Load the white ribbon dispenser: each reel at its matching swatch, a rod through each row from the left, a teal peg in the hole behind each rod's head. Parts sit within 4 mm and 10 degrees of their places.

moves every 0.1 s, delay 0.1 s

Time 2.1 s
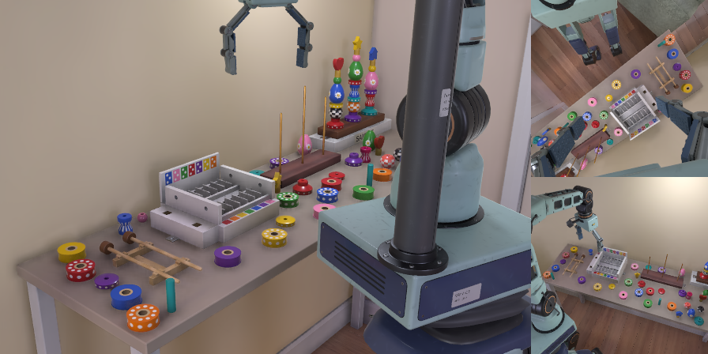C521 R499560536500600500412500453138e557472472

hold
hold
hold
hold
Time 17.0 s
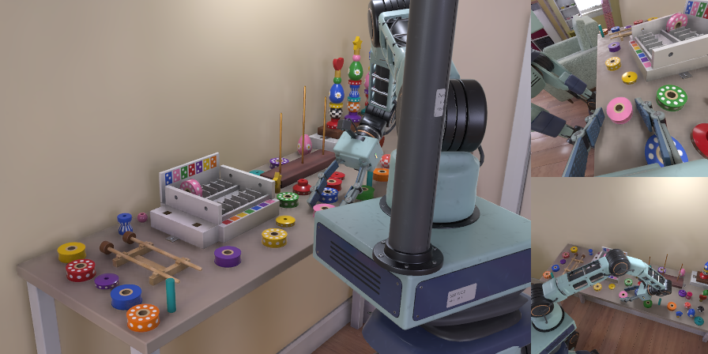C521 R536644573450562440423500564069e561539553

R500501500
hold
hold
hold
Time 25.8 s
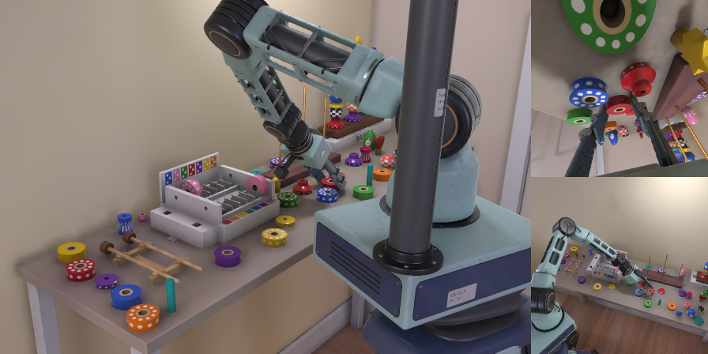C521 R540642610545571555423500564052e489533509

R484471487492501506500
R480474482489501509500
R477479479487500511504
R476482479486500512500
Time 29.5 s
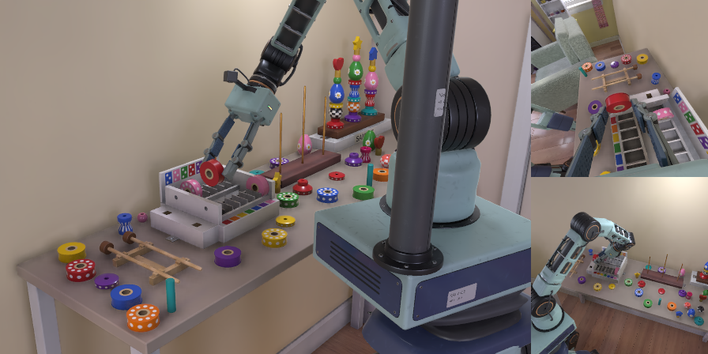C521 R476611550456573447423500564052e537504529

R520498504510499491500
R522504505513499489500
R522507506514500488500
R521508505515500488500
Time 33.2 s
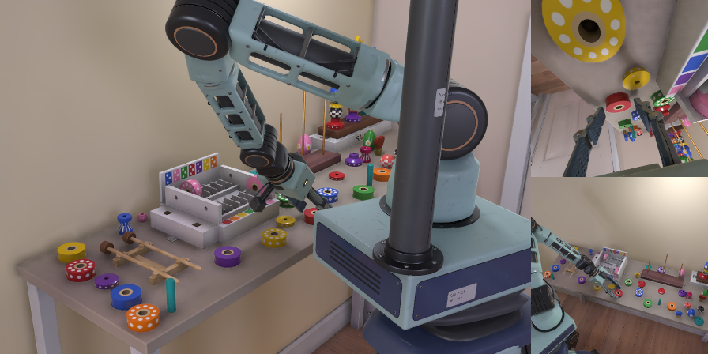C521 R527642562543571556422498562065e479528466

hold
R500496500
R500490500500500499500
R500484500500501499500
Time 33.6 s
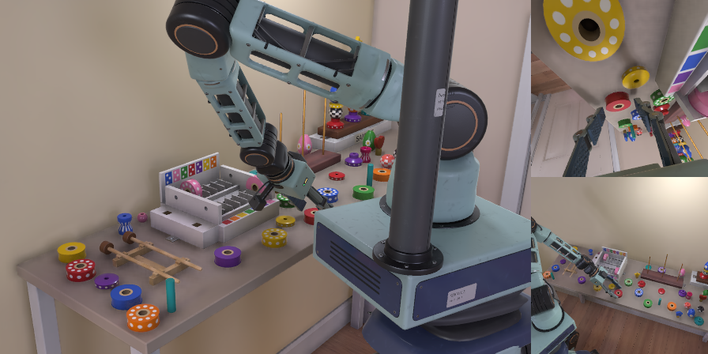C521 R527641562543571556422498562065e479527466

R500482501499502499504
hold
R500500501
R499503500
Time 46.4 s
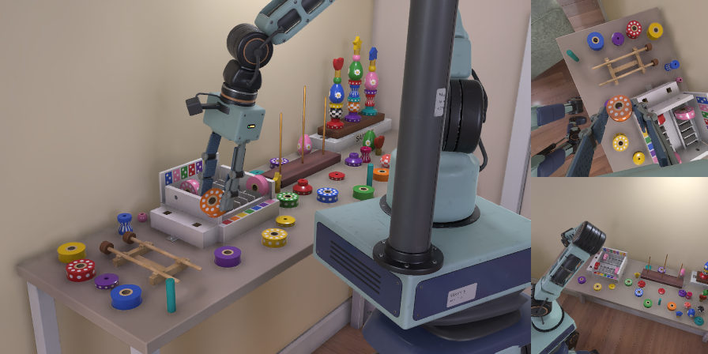C521 R478613519480598505432483571052e563495527

R505497552515501487500
R503498552514501487500
R501498553514500487500
R500499553514500487500
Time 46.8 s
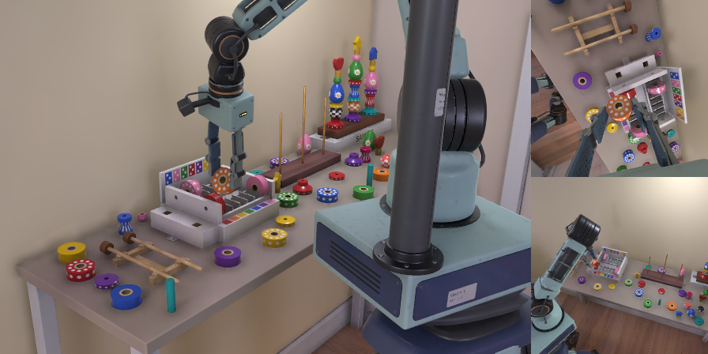C521 R480612541499596526430480568052e554495525

R499499553514501487500
R499501553514501487500
R499504552514500487500e469523511
R498509548512500489500e472526513
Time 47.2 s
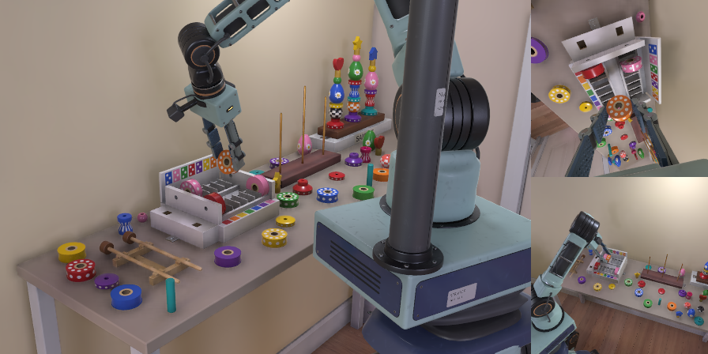C521 R479611564517588545427481565052e540501528

R497514542509500492500e476526512
R498515528506499495500
R498513514503499498500
R499509505
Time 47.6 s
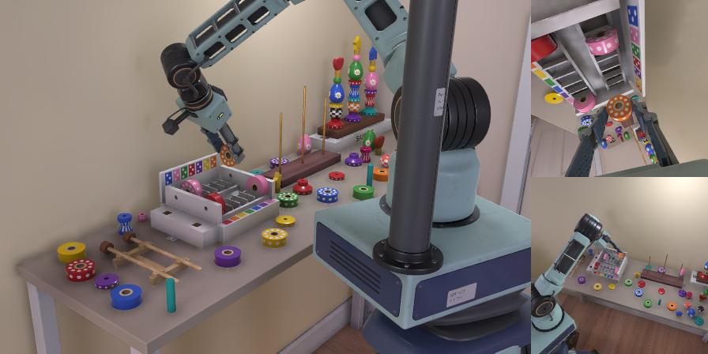C521 R478615582528578556425482563052e531511533

R499506502
hold
hold
hold
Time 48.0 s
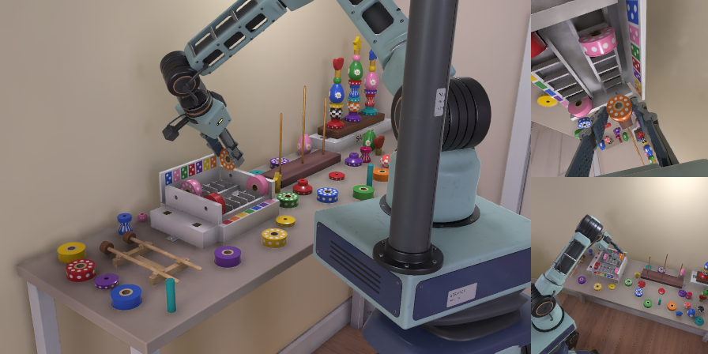C521 R478618583528577557425481563052e529513534

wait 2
R500504500
R499508501
R497515502
R497520503
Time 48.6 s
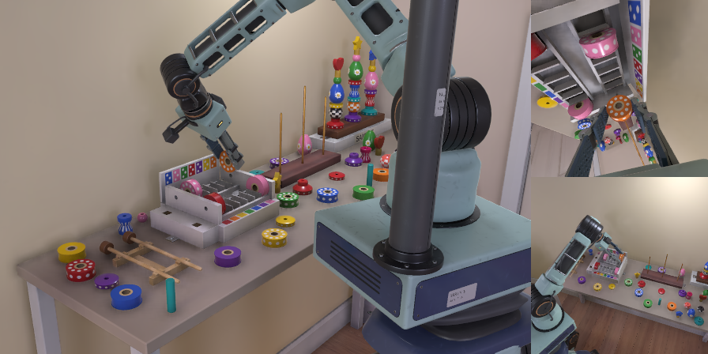C521 R478619583528577557425481563052e529514534

R497521503
R497517502
R498512501
R499507501500500500510
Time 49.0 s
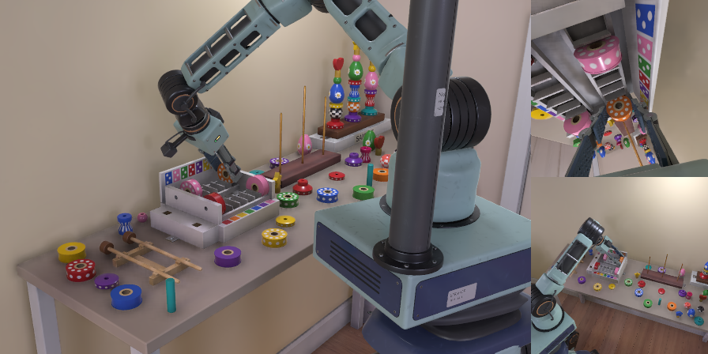C521 R476628585528577557425481563052e525520536

R500504500499500500506
hold
hold
R500498500
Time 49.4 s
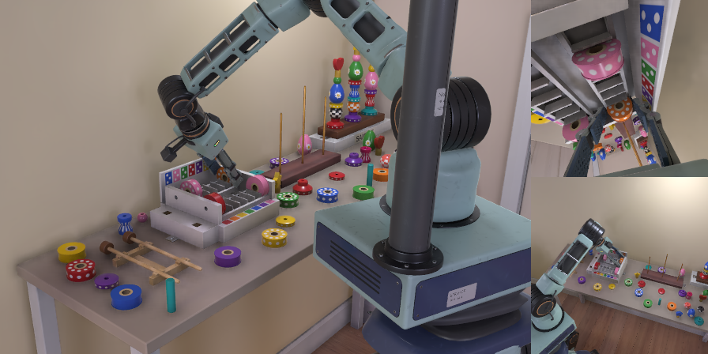C521 R476630585528578556425482563058e525521537

R501492499
R503485498
R507479497501499500500
R513476498501497499500
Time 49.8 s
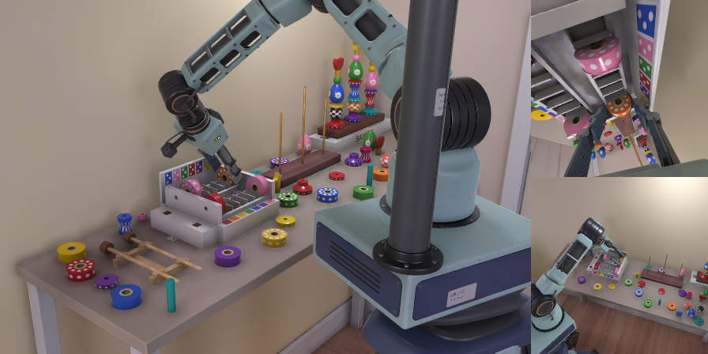C521 R477625584528577557424481563058e528516535

R526483500501492498500e527477495
R538493502501487497511
R546502504502484496500
R547506504503483495500
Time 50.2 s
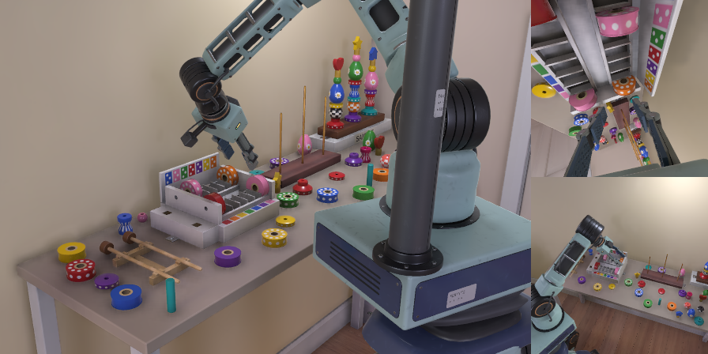C521 R488619585523576561417482553059e537508533

R547509504503483494500e530486496
R548511504503484494500e530491499
R547511504504484494500e529495500
R546511504504484494500e530499501
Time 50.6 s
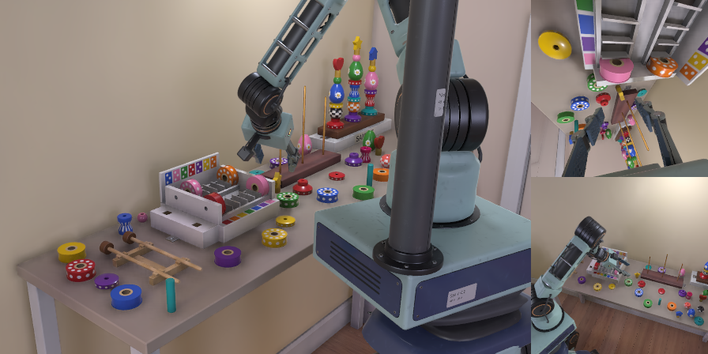C521 R511624587510570571404488525069e554501532

R545512505505484494500e532504505
R545514505505484494500e533511508
R539518504505486494500e531516512
R531519503505488495500
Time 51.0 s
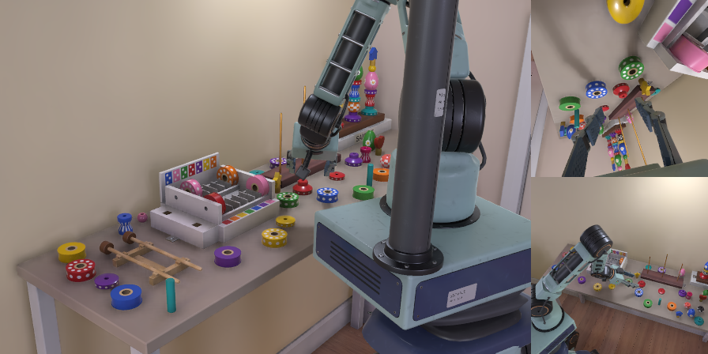C521 R529628589499565576400495503069e565503534

R519516502503492497500
R508511501
R502506501501500499500
hold
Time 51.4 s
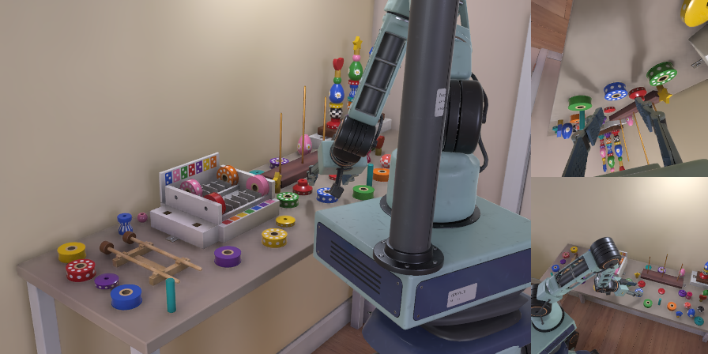C521 R538635590493562578400499491069e573510538

R500501500
R500500500
hold
hold
hold
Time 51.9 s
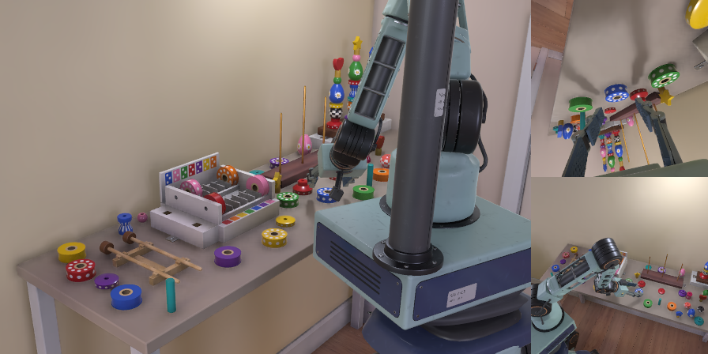C521 R538636590493561579400500491069e573511539

R500505500
R500511500
R500514500
R500514500
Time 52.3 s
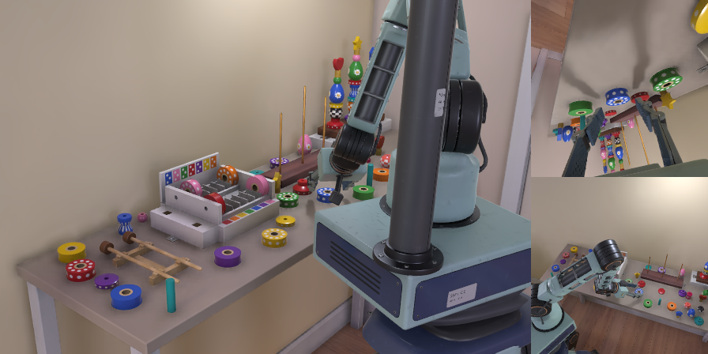C521 R538640591493561579400500491069e573515542

R500511500
R500507500500500500477
R500503500
R500502500
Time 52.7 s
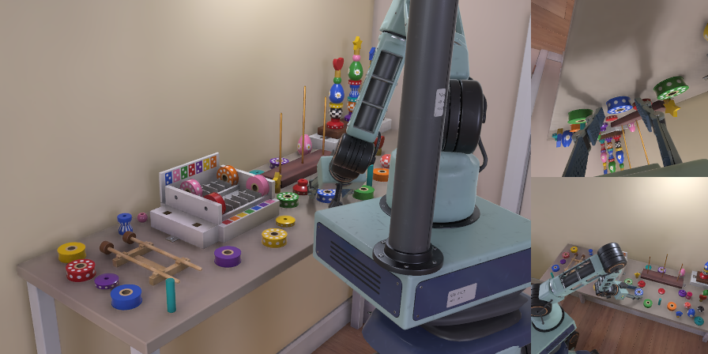C521 R538644590493561579400500491063e573518544

hold
hold
R500494500
R499485500499500501500e505483489
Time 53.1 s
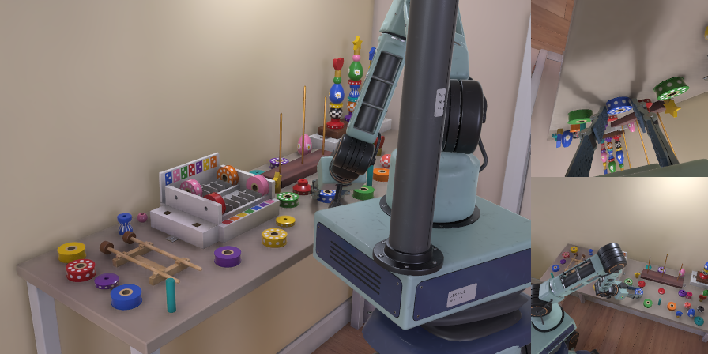C521 R538643590493561579400500491052e573519544

R496474499496500504500e508468478
R493467497493500507500e508455467
R488467495490500509500e506454461
R483471494487501511500e503459461
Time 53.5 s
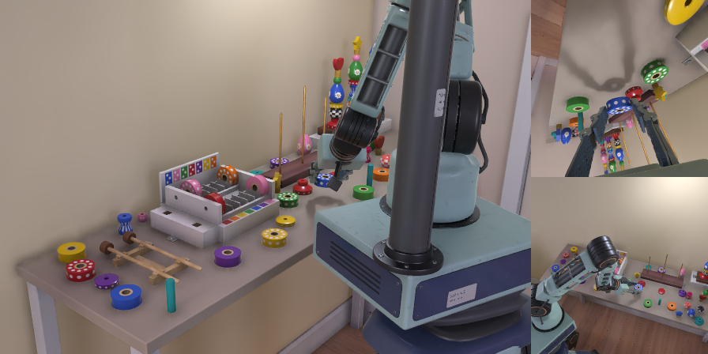C521 R536632590489566574401492492052e575506535

R479475493486502511500
R476479491486502511500
R474484490486502511500
R473486490485502511500
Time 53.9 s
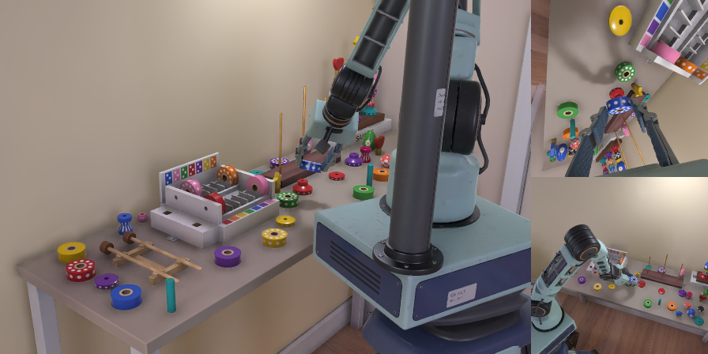C521 R526621586479578559403475499052e574490520

R472488490485502510500
R471489490485502509500
R470491489485503509500
R469492490485503508500
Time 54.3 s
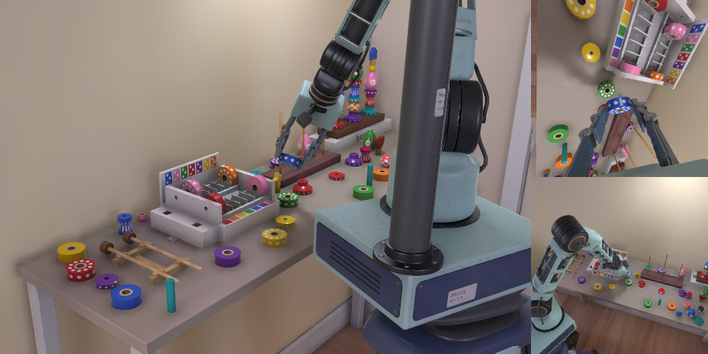C521 R513616580468587539409461511052e564484511

R469493490484503508500
R470494489484504507500
R471496489484504506500
R470496489484503506500
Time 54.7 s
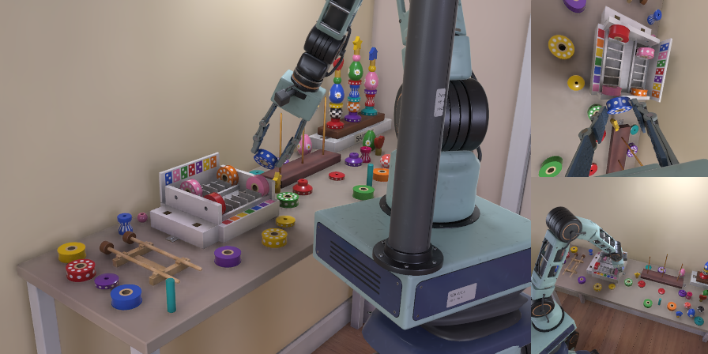C521 R499613575461590519414457527052e552484510

R469496489483503506500
R470497489483503505500
R470497490483504505500
R469497490483504504500
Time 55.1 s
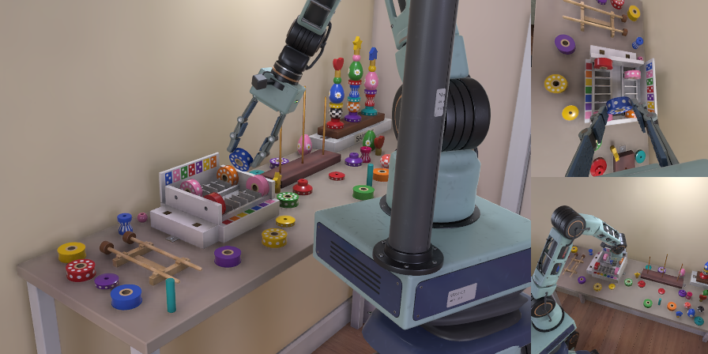C521 R488612571455590500418459540052e548487514

R469498489483503504500
R469499489483503503500
R469500490483503503500
R469502491483503502500
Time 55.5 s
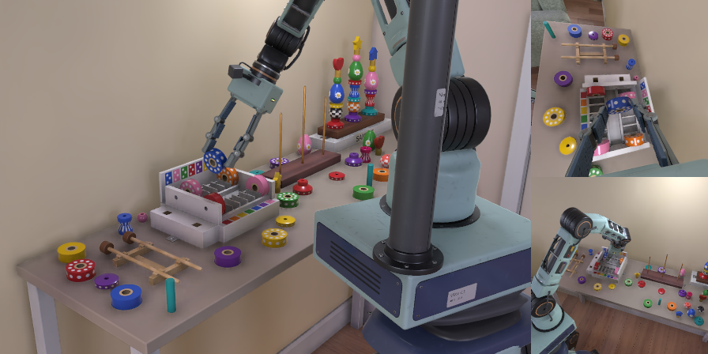C521 R474611566451585479422469554052e542494521

R470507491485503501500
R473510492488502501500
R482510496493501501500
R491509499497501501500
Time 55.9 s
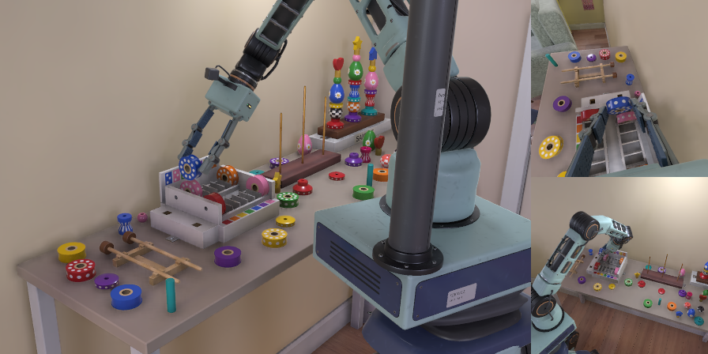C521 R461615562450578463424481562052e534506530

R497506499
R499503500
hold
hold
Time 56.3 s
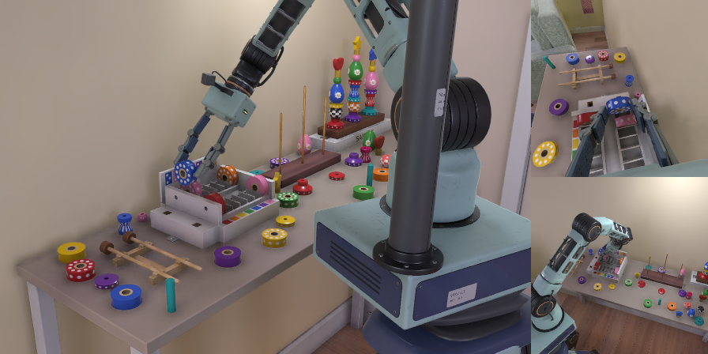C521 R460616562449577463425481563052e534507531

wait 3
R499504501
R499509503
R498517504
R497523504
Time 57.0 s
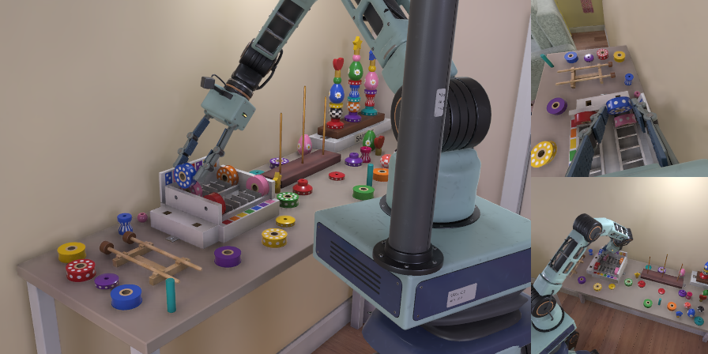C521 R460620563449577462424481563052e533510533

R496523503
R496520502
R498514501
R499508501500500500510
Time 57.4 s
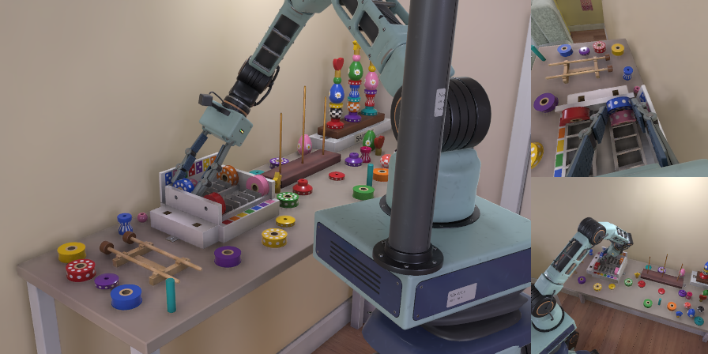C521 R458629564449577462424481563052e531515536

R500504502500500500506
R500503501
hold
R501498499
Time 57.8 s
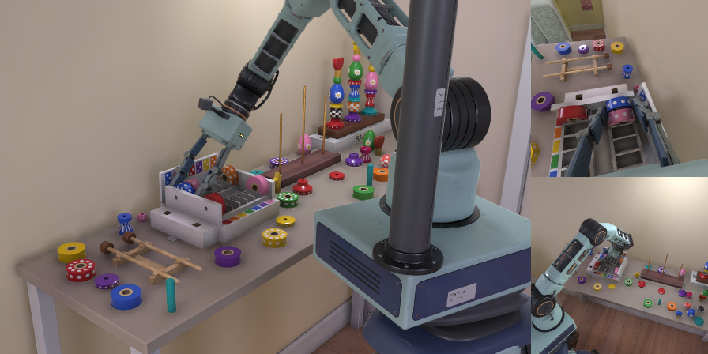C521 R458630564449577462424481563058e531517537

R501493499
R502486498
R505476496
R507471492499500499500
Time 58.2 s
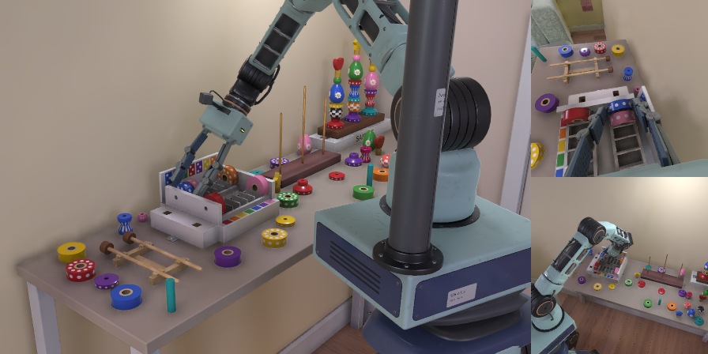C521 R459624563449577462425481563058e532512534

R511477482497500499500
R515487471496500499508
R520499463495500499500
R522508458494499498500
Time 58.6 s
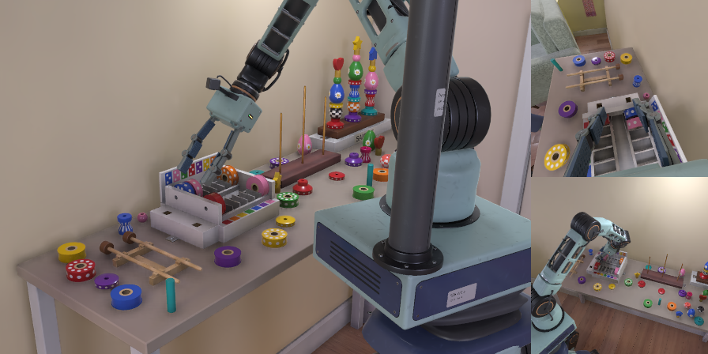C521 R465617554450576460425484564064e535505530

R523515456493499498500
R522518456493499498500
R522520455494499498500
R521521457494499498500
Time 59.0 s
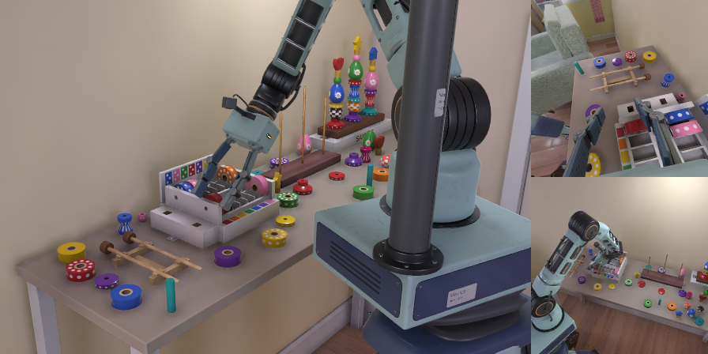C521 R475624535452574452424492564066e539501528

R519523462494499498500
R515523471495499498500
R509518482
R504512491
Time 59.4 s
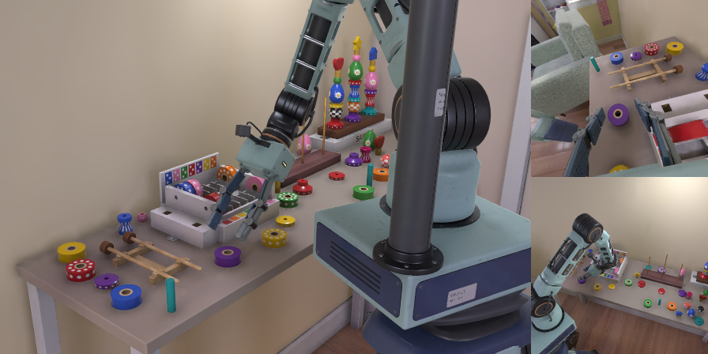C521 R483634520454571446423499564066e541504531

R501506498
R500504500499500499500
R500502500
hold
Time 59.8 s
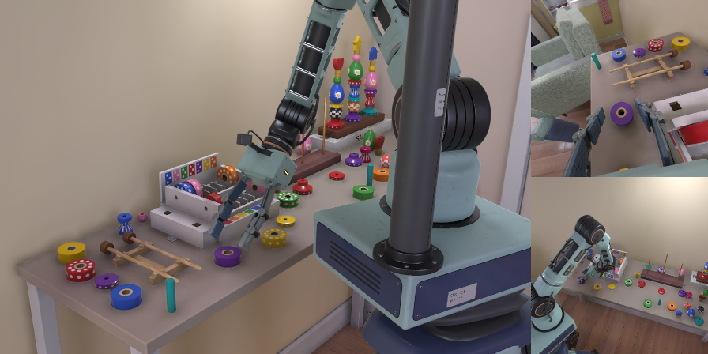C521 R483637519455571446423500564066e540506533

hold
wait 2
R500505500
R501510500
R501514500
